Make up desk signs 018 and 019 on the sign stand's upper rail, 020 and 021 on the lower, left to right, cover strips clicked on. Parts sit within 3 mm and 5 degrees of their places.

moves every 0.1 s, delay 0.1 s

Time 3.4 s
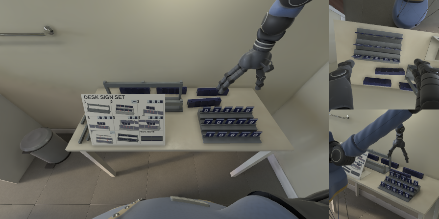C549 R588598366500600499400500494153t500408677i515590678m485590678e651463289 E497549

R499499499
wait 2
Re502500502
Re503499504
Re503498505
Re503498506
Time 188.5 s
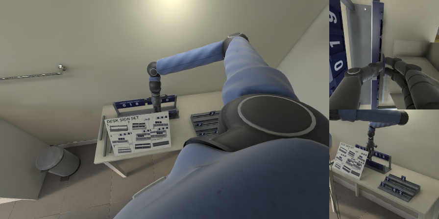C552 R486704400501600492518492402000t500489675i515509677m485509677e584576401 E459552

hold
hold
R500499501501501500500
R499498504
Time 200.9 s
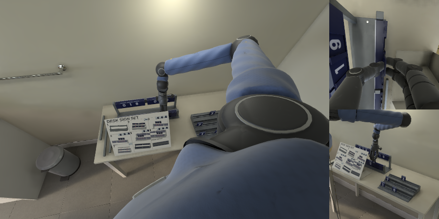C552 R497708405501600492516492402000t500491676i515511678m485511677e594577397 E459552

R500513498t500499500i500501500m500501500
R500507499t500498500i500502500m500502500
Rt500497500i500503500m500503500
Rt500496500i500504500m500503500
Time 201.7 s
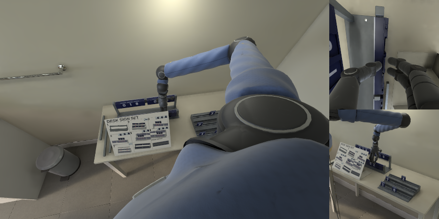C552 R498713405501600492516492402016t500481676i515519678m485519678e592579397 E459552

R500490498
R503482497t500500501
R513478493t500504500
R524480487
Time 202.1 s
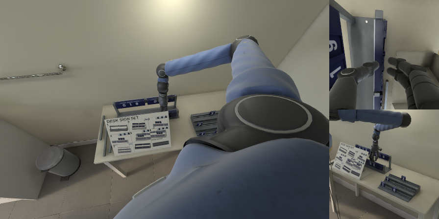C552 R499708404500600492516492402021t500476677i515519678m485518678e594577397 E459552

R535486480
R543493476t500502500
R546498474
R546501473
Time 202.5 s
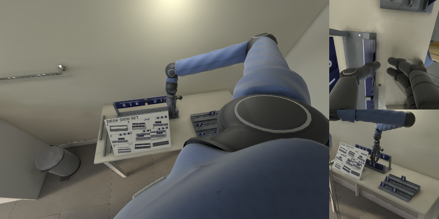C552 R514704396500600493516493402017t500480676i515519678m485518678e608573391 E459552

R546503474
R546504474500499500500
R546504473
R546505473
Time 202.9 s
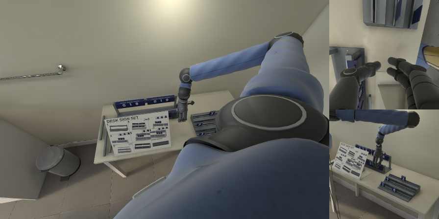C552 R534706385501600493517493402016t500480676i515519678m485518678e625568381 E459552

R546506474
R546507475500500499500
R546509475
R545512476
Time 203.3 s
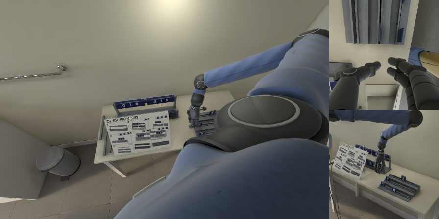C552 R554709375502600493517493402016t500480676i515519678m485518678e638561370 E459552

R543514479
R539515481e517487479
R529513486e513492485
R518509491
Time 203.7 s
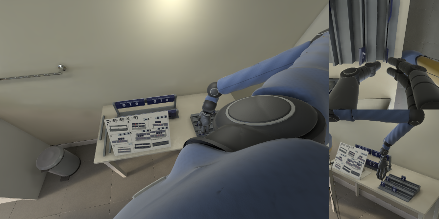C552 R572715367502600493517492402016t500480676i515519678m485518678e647554361 E459552

R509504495
hold
hold
hold
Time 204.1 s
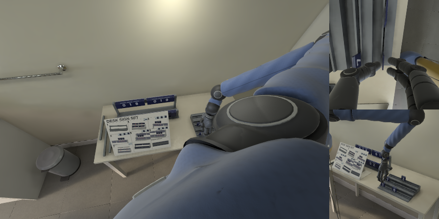C552 R575718365501600493517492402016t500480676i515519678m485518678e648553359 E459552

R500506500501499500500
R501513501t500504500i500496500m500496500
R500516500t500505500i500495500
R500513499i500495500m500496500
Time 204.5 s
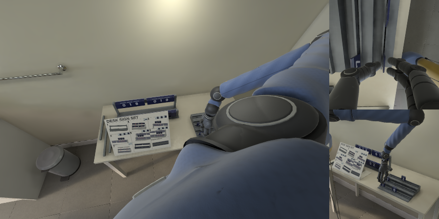C552 R575722366502600493518493402013t500482676i515517678m485517678e647555361 E459552

R499507499t500505500i500495500m500495500
R500501499t500505500i500495500
Rt500505500i500495500m500495500
Rt500500501i500495500m500495500
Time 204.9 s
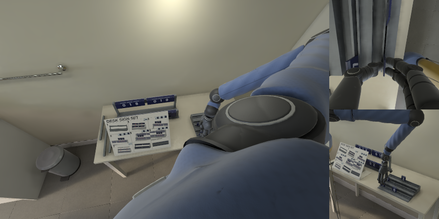C552 R575725366502600493518493402002t500487677i515512678m485512678e645557362 E459552

Rt500506497i500495498m500495498
Rt500519490i500486493m500486493
R500498499t500531481i500477487m500478488
R500492499t500533480i500475486m500476487
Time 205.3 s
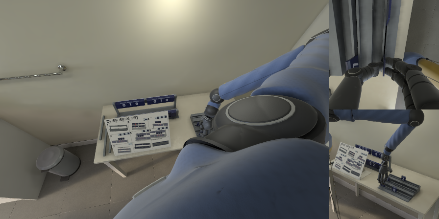C552 R575725366502600493518493402000t500489676i515510678m485510677e646557363 E459552

R500486499i500475486
R500483499i500475487
R499481499
R496476500
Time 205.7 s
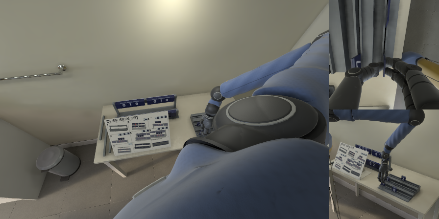C552 R575719366501600493518493402000t500490676i515509678m485509677e647554360 E459552

R491473503
R479476510
R466480518
R456486524
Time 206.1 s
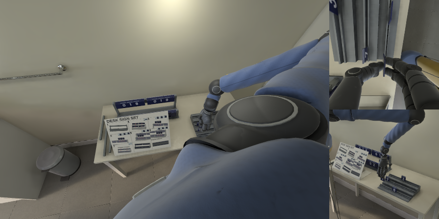C552 R569709370501600494518494402000t500490676i515509678m485509677e649552359 E459552

R452490527499500500500
R451492527
R451493527
R452494526e465517531
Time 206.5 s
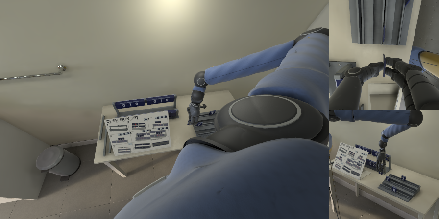C552 R549706381501600492518492402000t500490676i515509678m485509677e639560369 E459552

R452494527
R449493530501501500500
R450495529
R454496526
